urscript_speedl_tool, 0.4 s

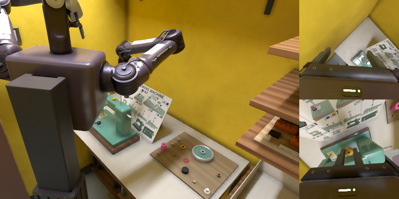R -110 556 1054, 0 100 0, 42 0 -91, 25. L -456 269 1257, 5 92 39, 99 0 -11, 110. Base. Camera 822, 3 48 88, 100 -6 0

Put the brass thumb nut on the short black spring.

speedl(in_tool([-0.169, -0.125, -0.081, 0.01, -0.02, -0.54]), a=5) # right
rq_move(255) # right
speedl(in_tool([0.000, -0.002, 0.001, 0.00, 0.00, 0.00]), a=5) # left
rq_move(0) # left
set_base([0.000, 0.000, 0.000])
